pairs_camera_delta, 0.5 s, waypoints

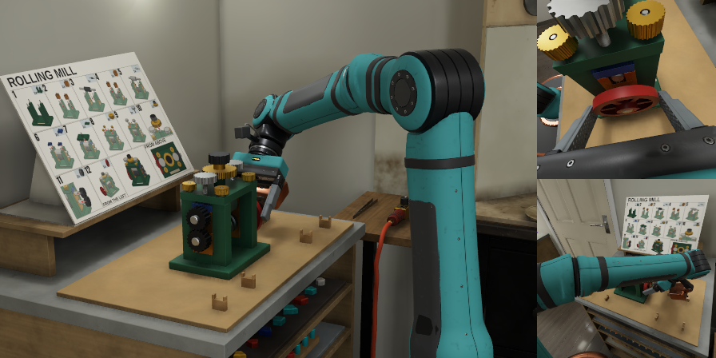R -50 63 1630, -31 85 -42, -90 -11 42, 89. Camera 576, 0 -96 -27

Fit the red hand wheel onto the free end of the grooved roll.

position x=-2 y=+0 z=-4 rotation rx=+0.0 ry=-0.1 rz=+0.1 grip=+11
